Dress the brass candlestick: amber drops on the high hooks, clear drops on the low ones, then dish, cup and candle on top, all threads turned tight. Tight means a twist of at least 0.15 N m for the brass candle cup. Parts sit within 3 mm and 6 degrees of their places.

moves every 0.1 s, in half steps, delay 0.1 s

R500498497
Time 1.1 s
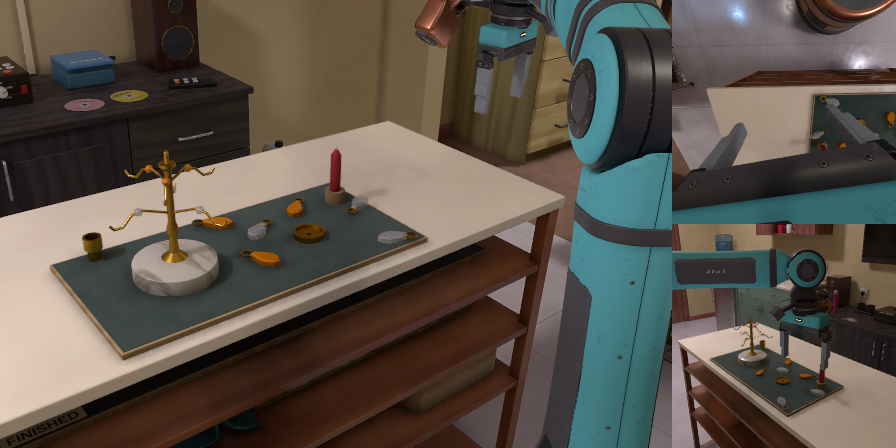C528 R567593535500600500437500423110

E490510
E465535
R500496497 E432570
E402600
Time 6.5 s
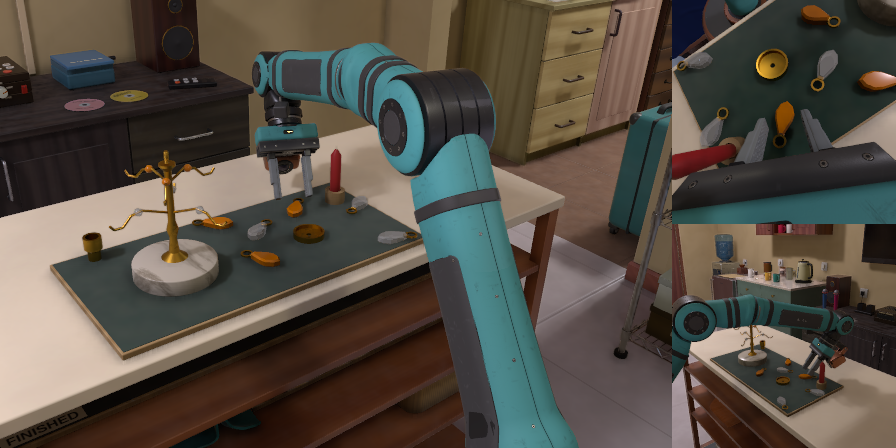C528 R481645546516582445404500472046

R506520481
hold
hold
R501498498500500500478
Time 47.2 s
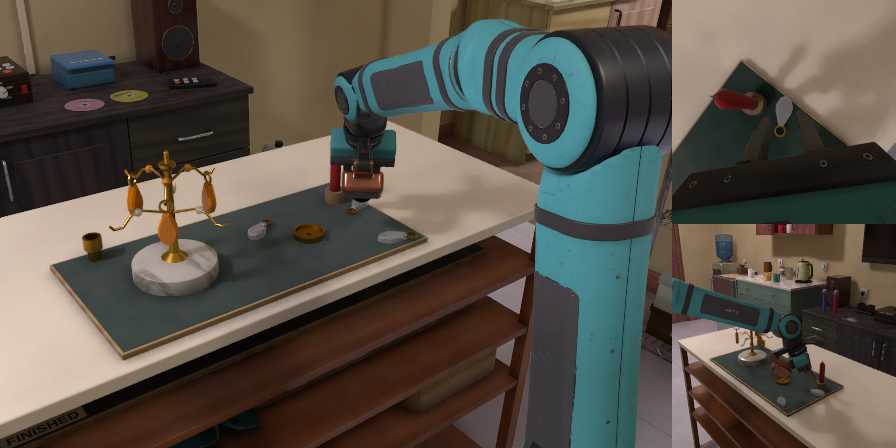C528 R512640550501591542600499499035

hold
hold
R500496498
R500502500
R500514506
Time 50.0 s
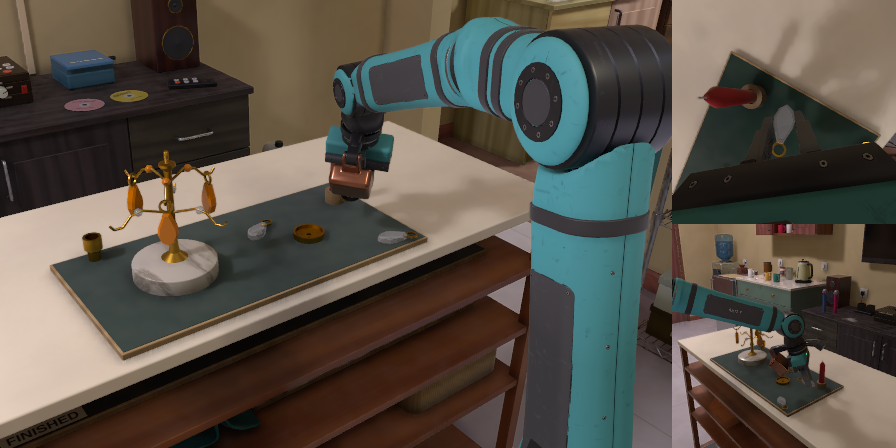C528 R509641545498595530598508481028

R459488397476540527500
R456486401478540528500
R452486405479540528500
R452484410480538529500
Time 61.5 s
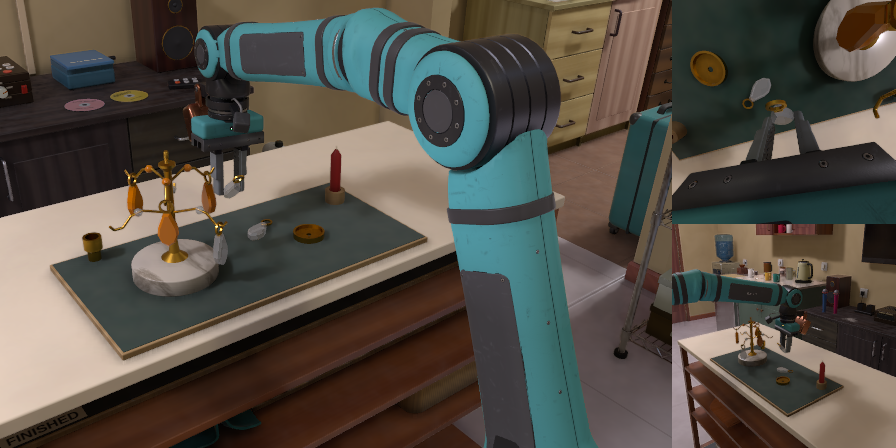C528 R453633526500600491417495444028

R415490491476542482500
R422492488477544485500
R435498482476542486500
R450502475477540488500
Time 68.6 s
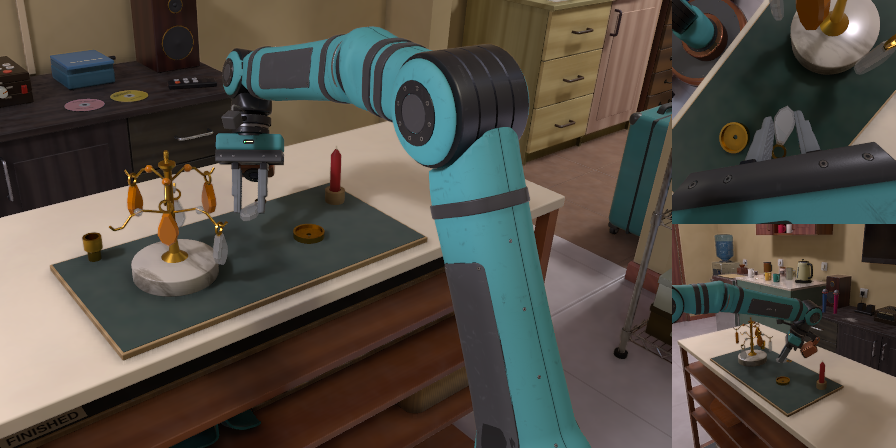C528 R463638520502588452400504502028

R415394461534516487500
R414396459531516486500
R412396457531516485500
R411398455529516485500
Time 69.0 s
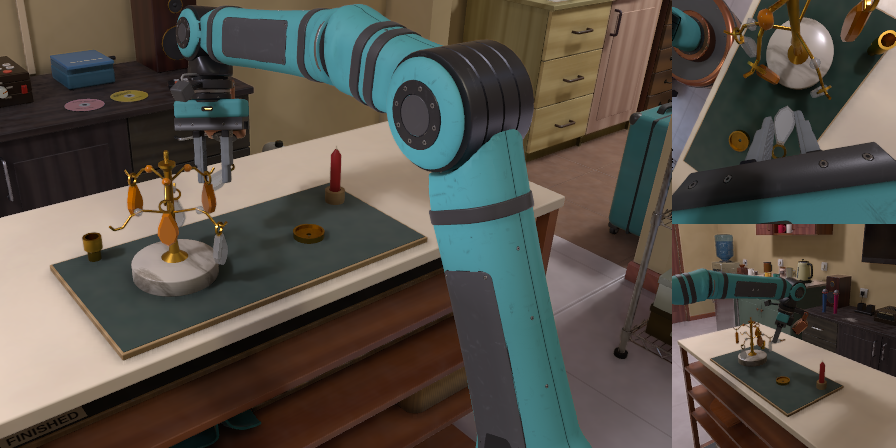C528 R449621514506595469401510512028

R411402453528516484500
R408408446530516483500
R408420436531518480500
R409444422532518477500
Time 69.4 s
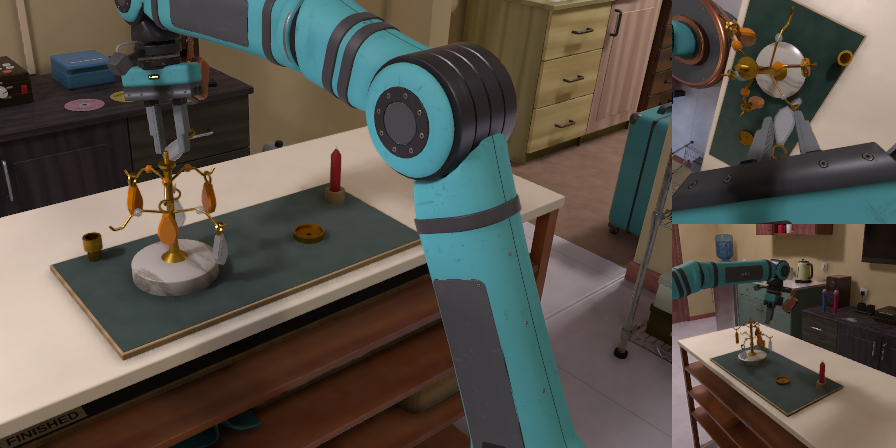C528 R435606507513598484404516523028

R413470409533520475500
R423504400530520474500
R433530394529520473500
R445556395528518472500
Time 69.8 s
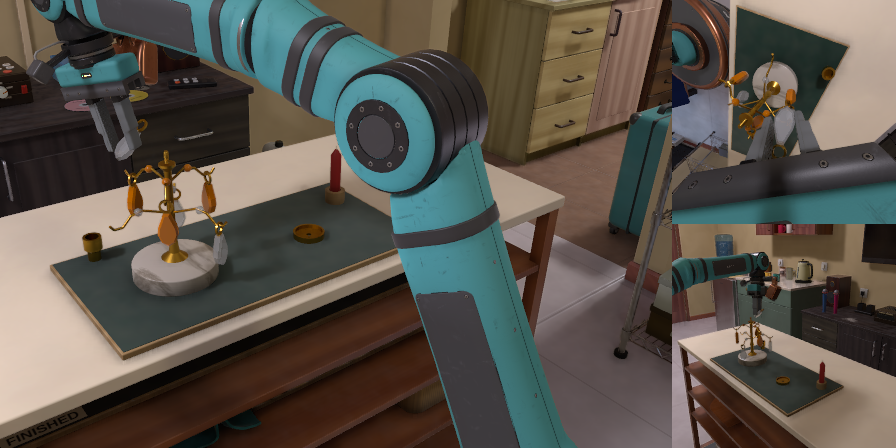C528 R421602493525597499410524537028

R455574400527518471500
R466590405526518472500
R478598415526518473500
R489600430526516473500
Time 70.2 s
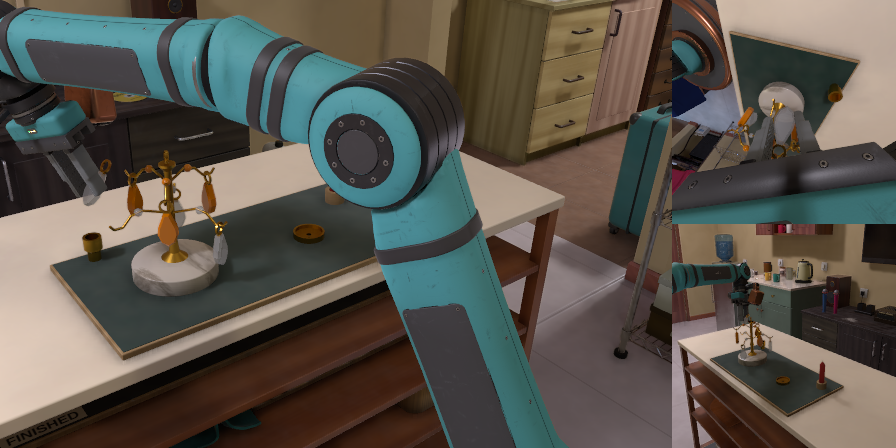C528 R414614477541591510419531550028

R502594447523516473500
R511574470520514476500
R517550490514510482500
R516524500510506490500
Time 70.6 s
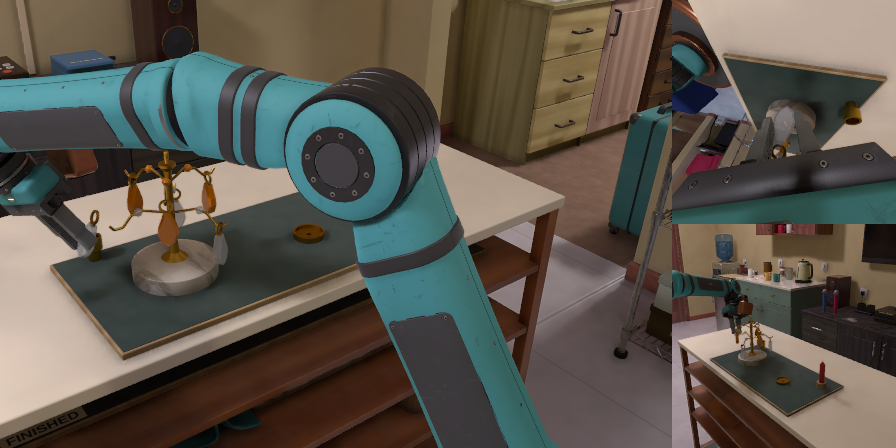C528 R413629468555582517428535561028

hold
hold
hold
hold
hold
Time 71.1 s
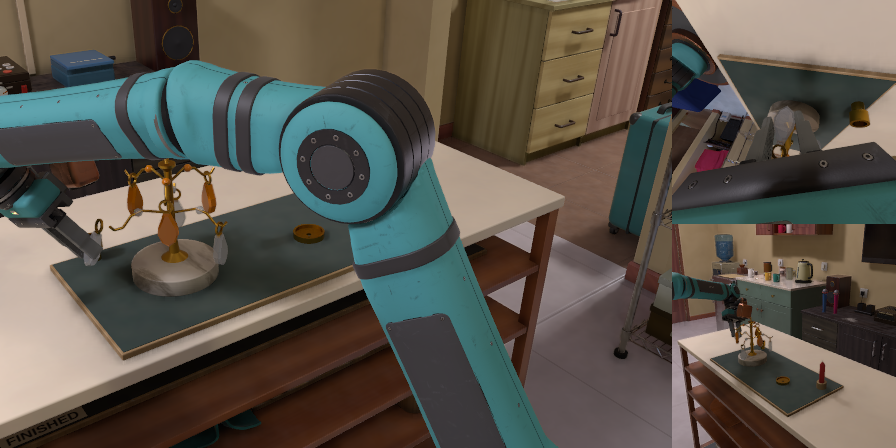C528 R415631469557580519431535563028

R504498502
R506498503
hold
hold
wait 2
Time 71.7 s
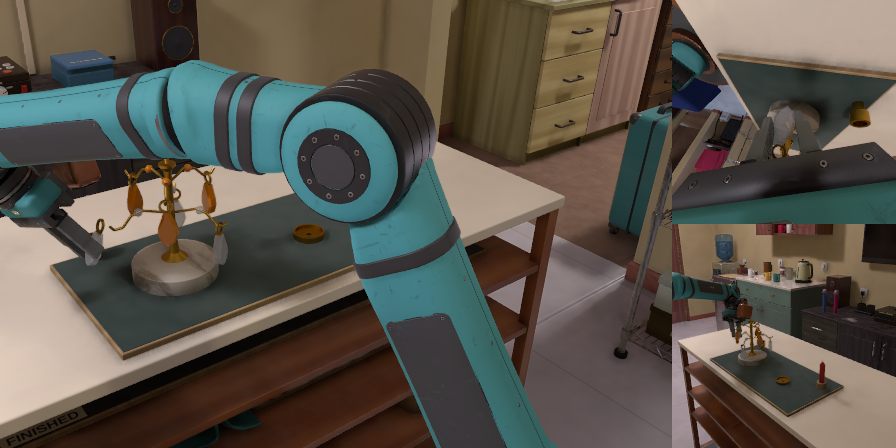C528 R415632469557580519431535563028

R508500506504502496500
R514504512509502492500
R519510518512502486500
R523512519516502482500
R526514522520502478500
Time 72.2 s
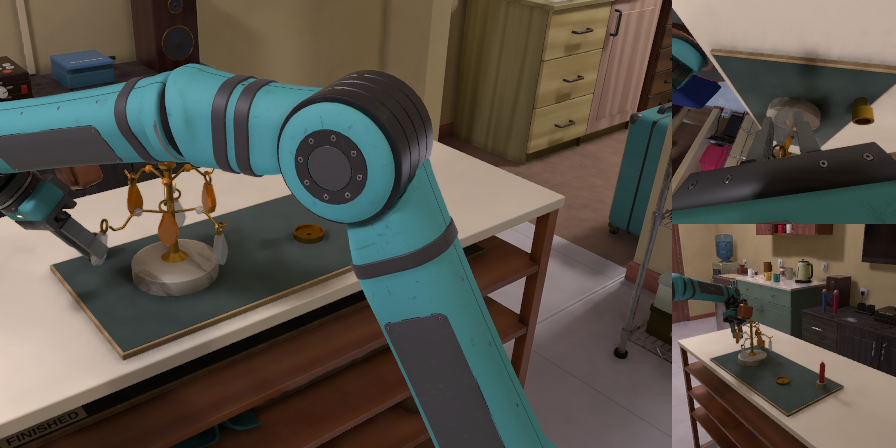C528 R417633471561576521433536565028

R528514520523500475500
R526514520522500471500
R525512518522500471500
R519510515520500475500
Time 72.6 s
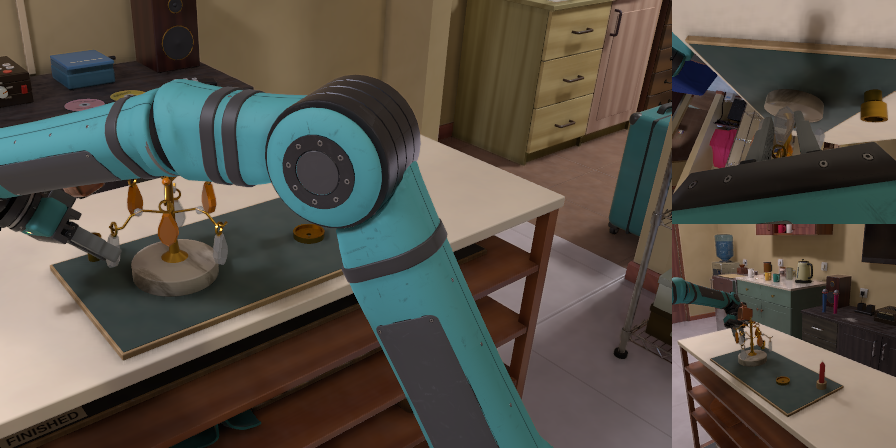C528 R421635474571564529438537570028

R516508512516500482500
R510504506509500489500
hold
hold
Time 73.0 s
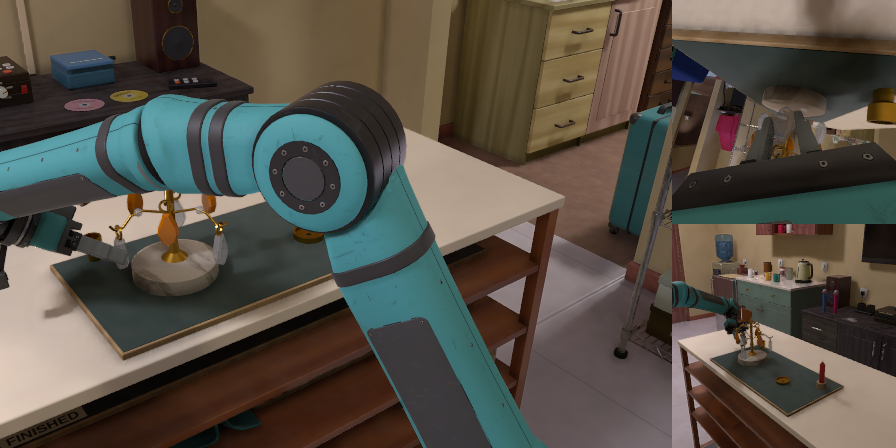C528 R423637476577554534442537573028

hold
R503498500500500500520
hold
hold
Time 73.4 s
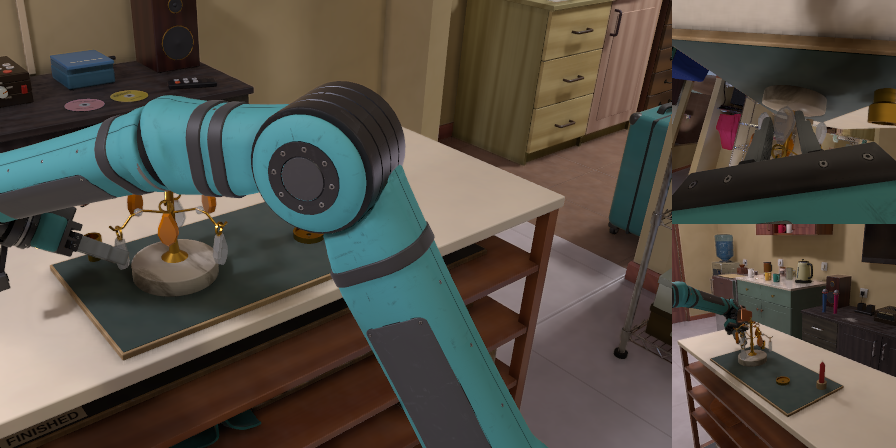C528 R423637476577553534442537573041

hold
R500496500
R489496491
R478496480499498502500
R477490464496490505500
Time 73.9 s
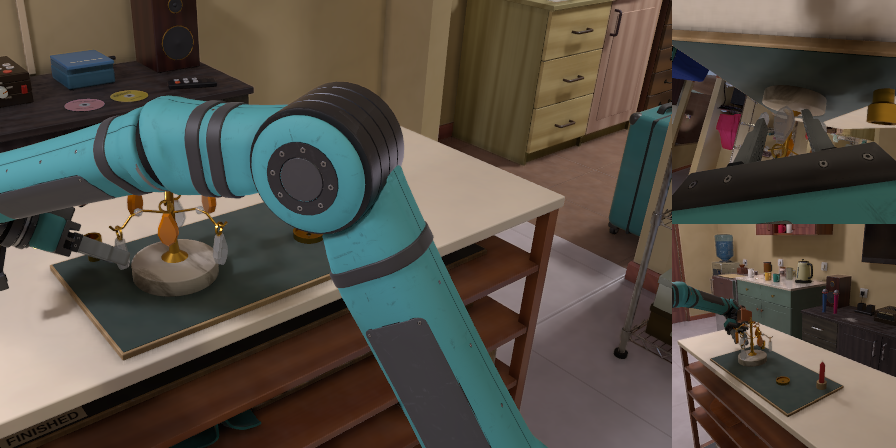C528 R422637475577553534442537573048

R487480452493480509524
R519462438489470514500
R554446430487464515500
R587440434486462517500
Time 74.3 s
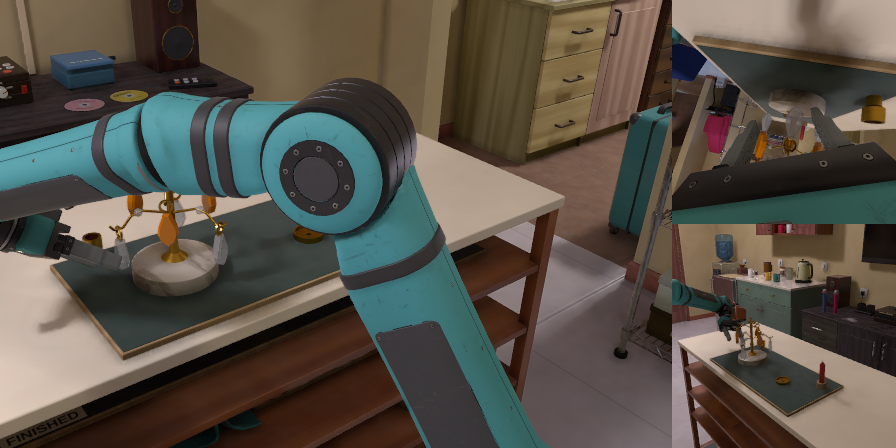C528 R420634468571558540433537564072

R609442442485464516500
R623454462486466514500
R632468479486468512500
R636486504487470513500
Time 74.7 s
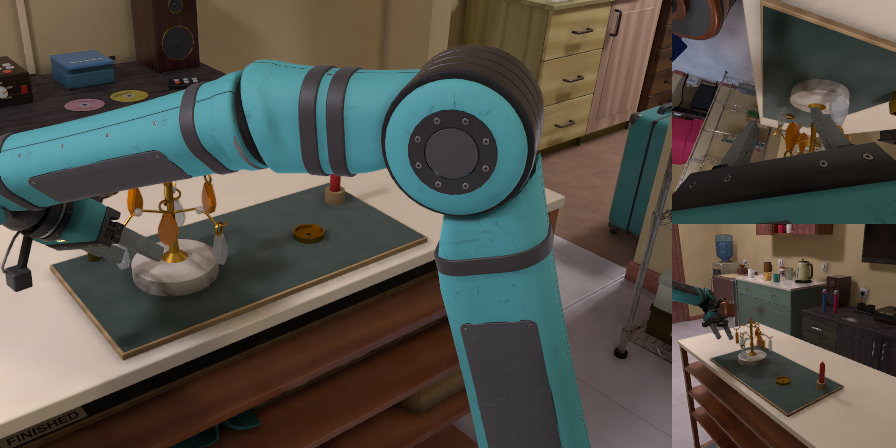C528 R440625459555568549418535544072

R638502524488472511500
R635516542488474512500
R629526554489474511500
R621532569490472512500
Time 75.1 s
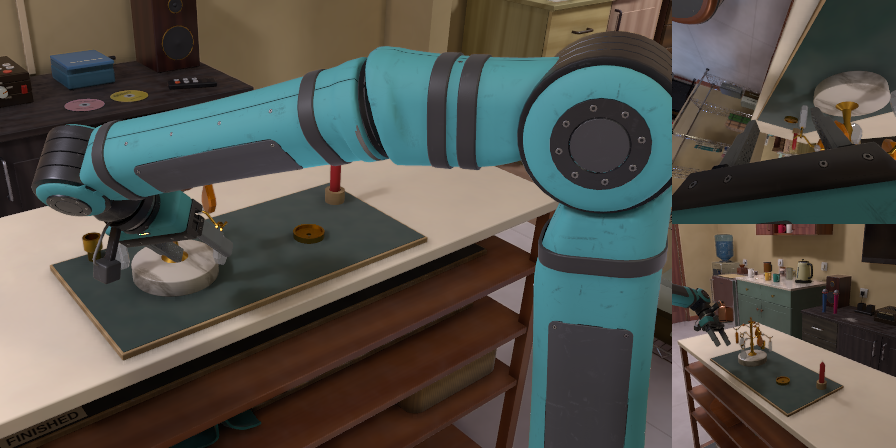C528 R459626463545573551411533531072

R613536579491470511500
R603534590491466513500
R591530597491462516500
R574520601493458519500
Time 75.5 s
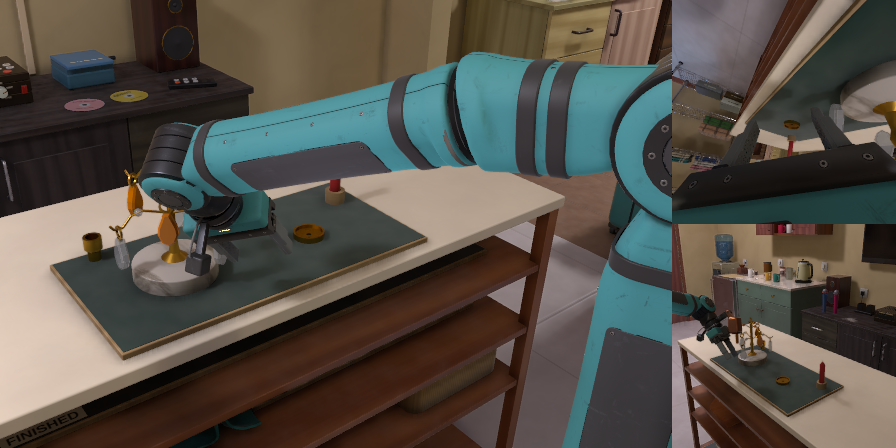C528 R476632475531579553405528513072

R558514604494454521500
R545508608497454520500
R538504613498454522500
R536506620500454522500
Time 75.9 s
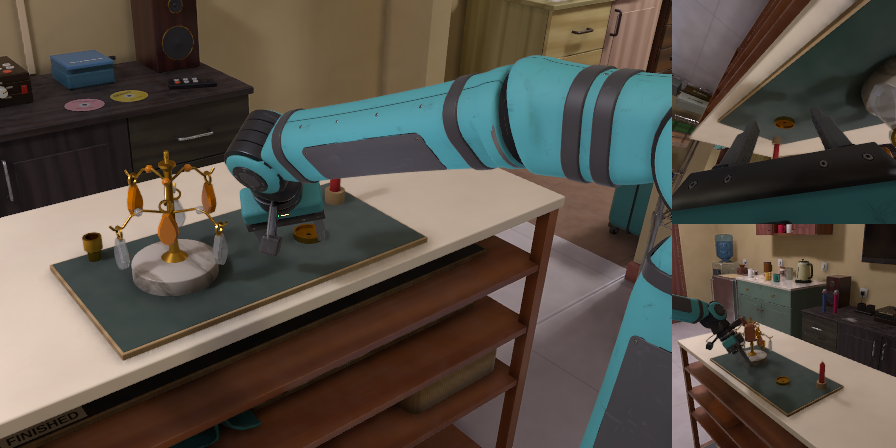C528 R486635492509584554402518489072

R536508623501454522500
R530516615501456523500
R523520602503462519500
R513522577503470516500
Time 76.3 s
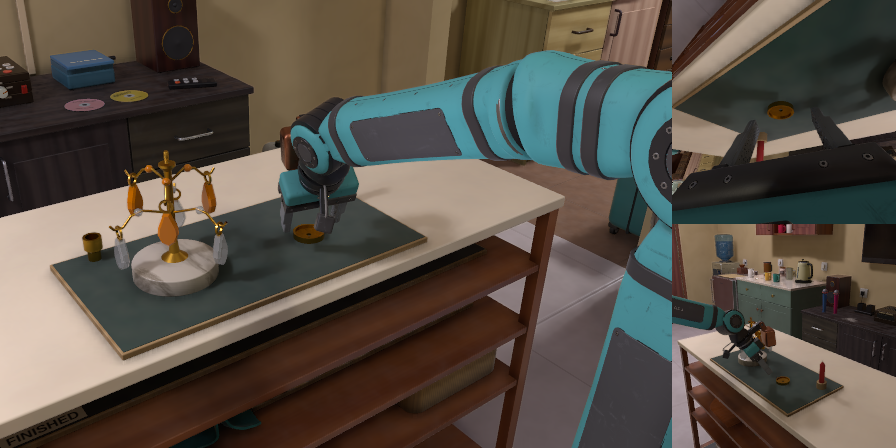C528 R491637510485584553407506464072

R505520552504478512500
R500512529
R498506513
hold
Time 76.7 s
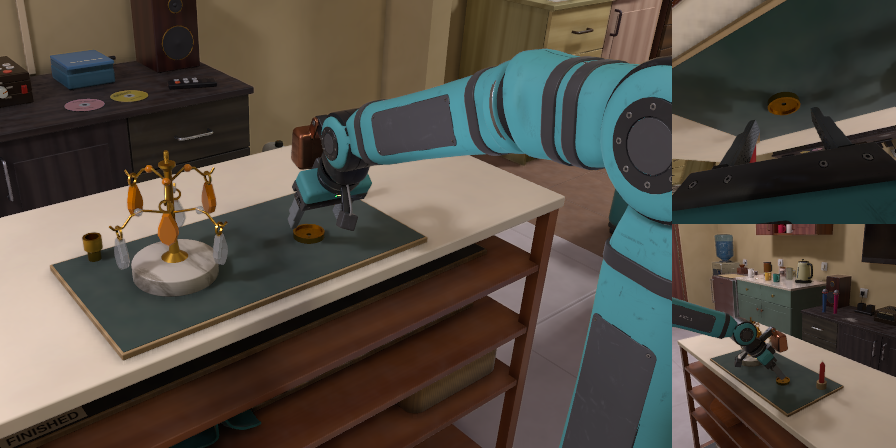C528 R492641519473582551412500453072

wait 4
R500498496
hold
hold
hold
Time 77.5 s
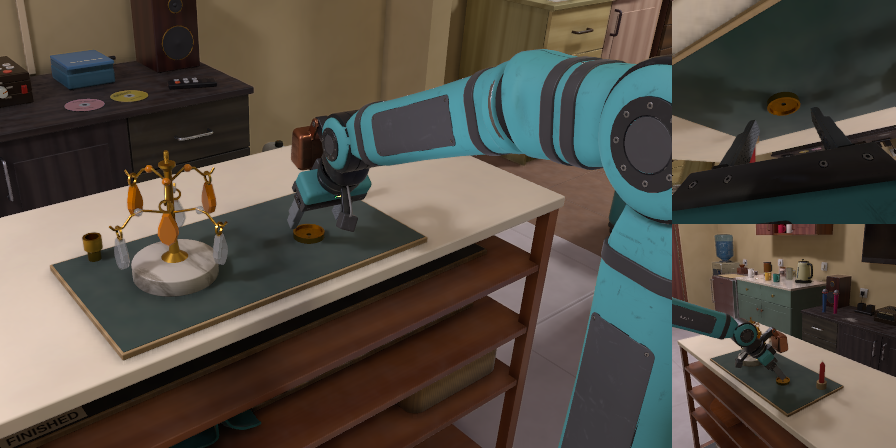C528 R492641519473582551412500453072

hold
R496508503500498500500
R493518510
R489530517
R489534521
R489536521499500502500
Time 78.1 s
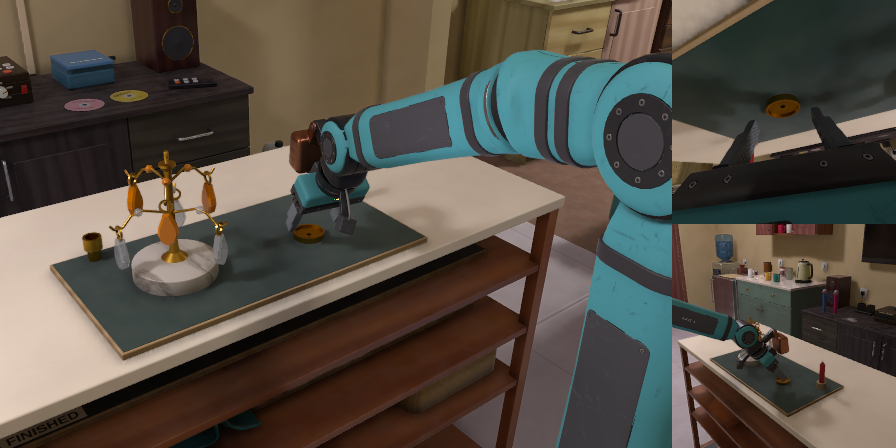C528 R491643520473582551412500452072

R490532519
R492520514
hold
hold
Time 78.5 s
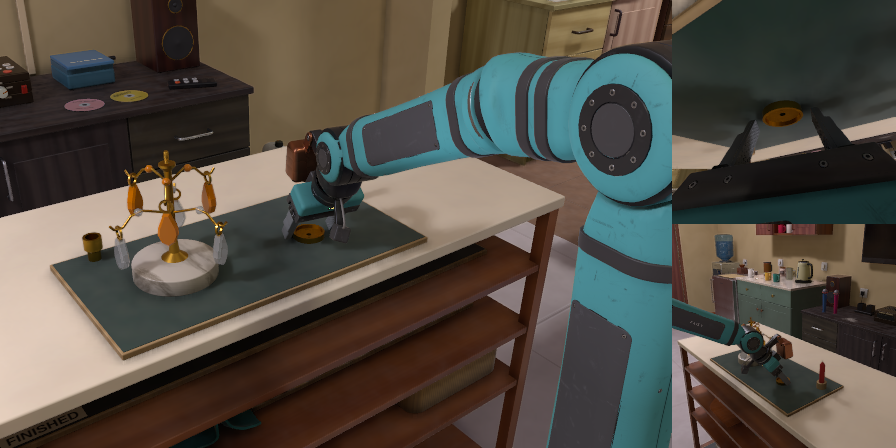C528 R489649524472582551412500453072

R501498498500500500478
hold
hold
hold
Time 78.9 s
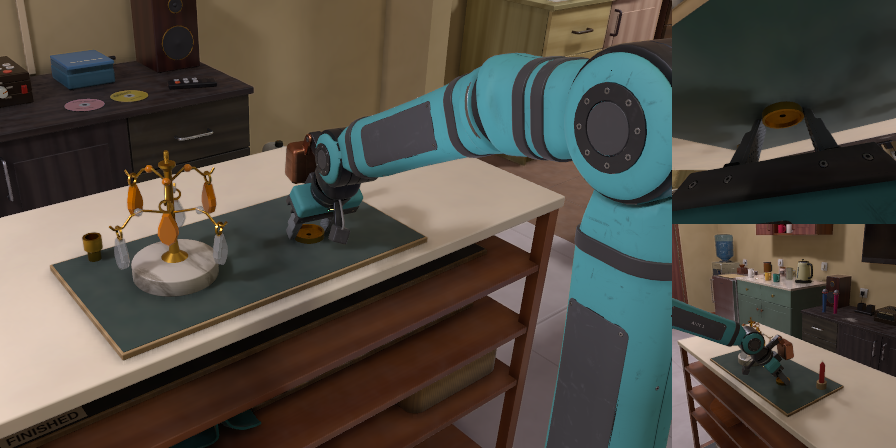C528 R489650524472582550412499453053

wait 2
R501482498
R499464497
R491436491501498498500
R481416481501494498500
R464398467500490496500
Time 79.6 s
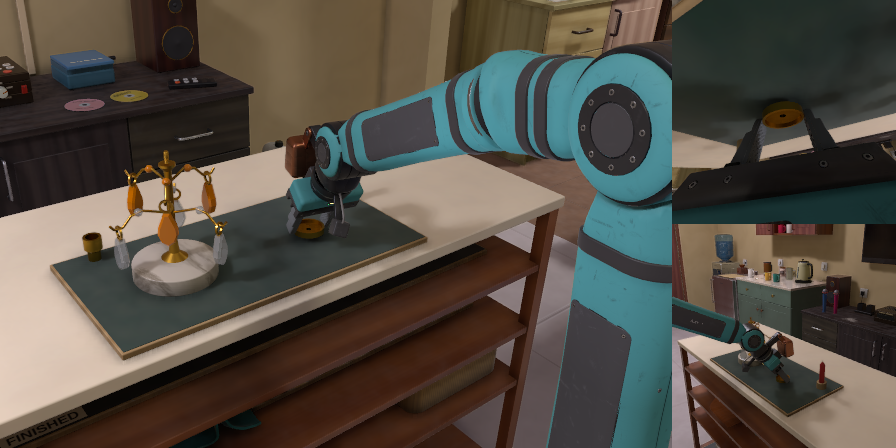C528 R488646524472582550412500452053

R449388456499488497500
R437382448498486496500
R432382446497486498500
R430384442497484498500
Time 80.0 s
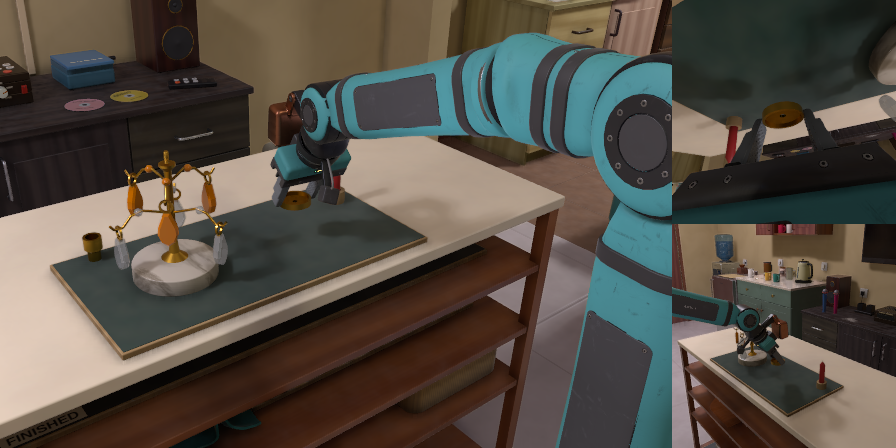C528 R481629518471583549415501447053

R427386441498484499500
R422392437500484500500
R413400436502486501500
R406410432503486502500
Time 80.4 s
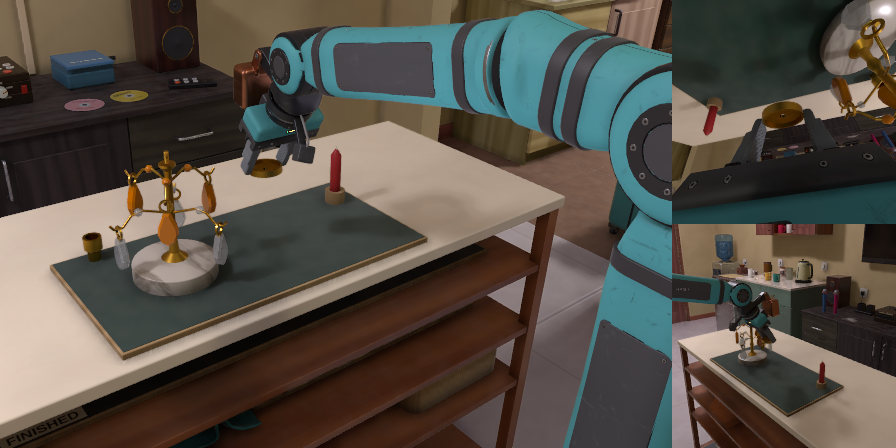C528 R470611509468584545420502440053

R399416432505486504500
R391424431505482504500
R390434432502480504500
R397458439499478504500
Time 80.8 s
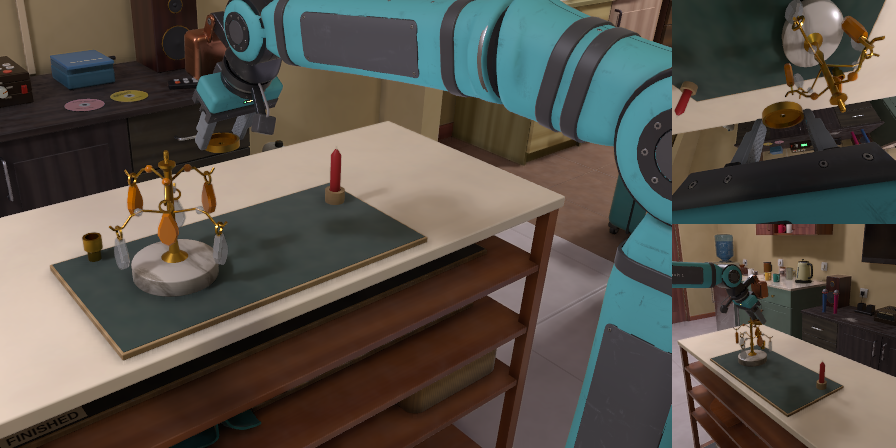C528 R452596497463582544426502433053

R413484450497478506500
R440510467499482504500
R469524482
R490524492499494501500
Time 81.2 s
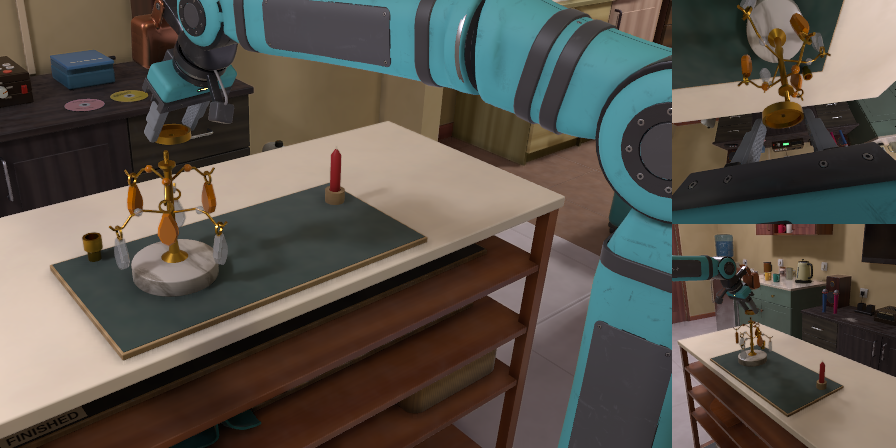C528 R439593490458582539433501426053

hold
hold
hold
hold
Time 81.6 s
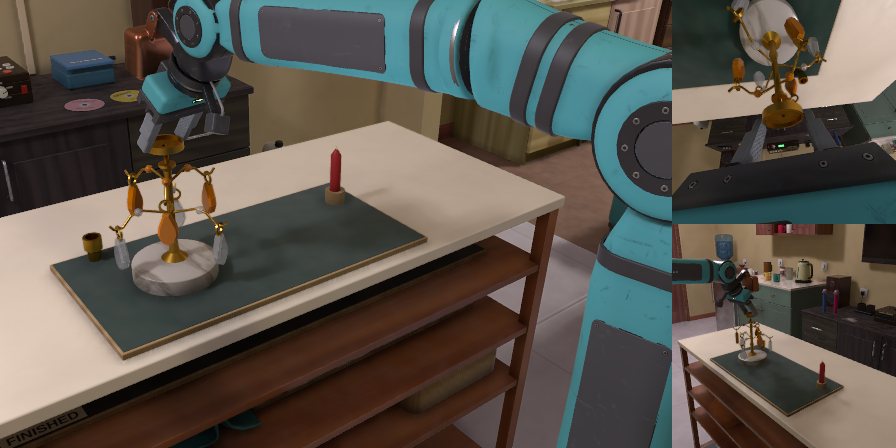C528 R438597490456582538434500424053

R502500499
R503504500498500501500
R503506500
R503508500
R502508499
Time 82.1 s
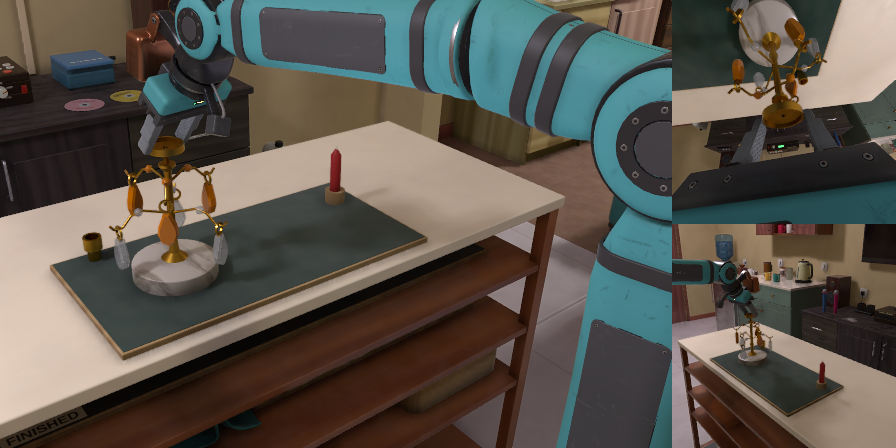C528 R438597490456582537435499424053

R502508499
hold
hold
hold
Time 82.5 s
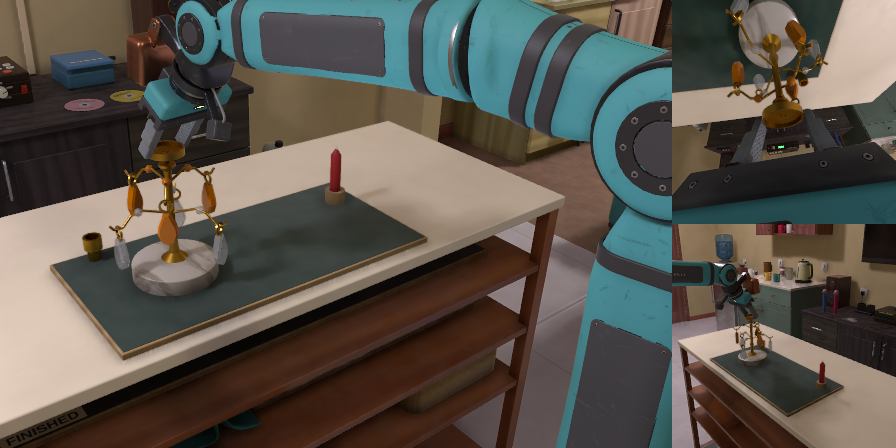C528 R438599490456582537435499424053

hold
R500504497
R500512497500500497500
R502518499
R502518499
R503512497
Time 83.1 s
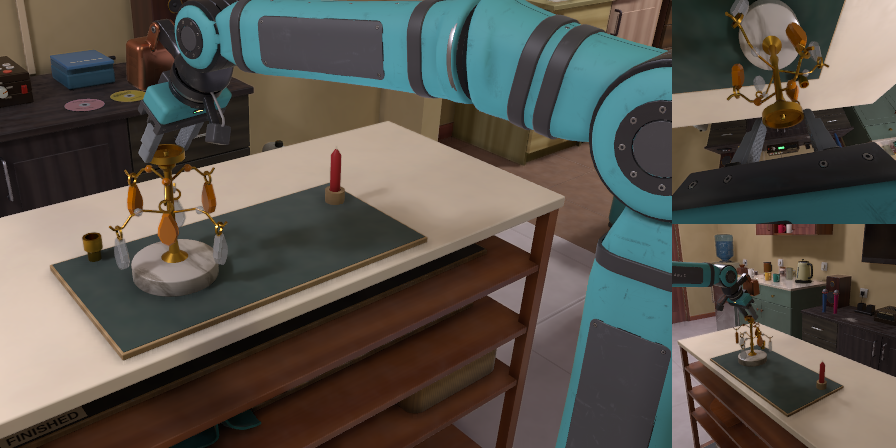C528 R438601490457582537435500424053

hold
hold
R502498499
hold
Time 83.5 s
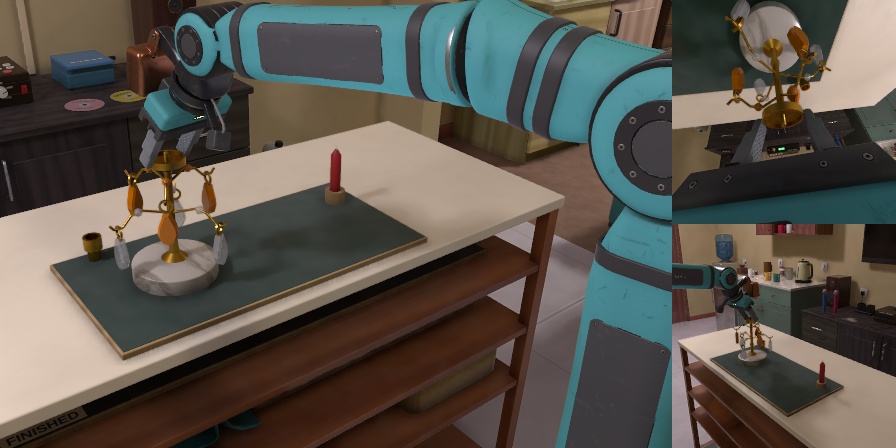C528 R438603490457582537435500424053

hold
R502498499500500500521
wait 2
R502498499
R503490497
R505474496
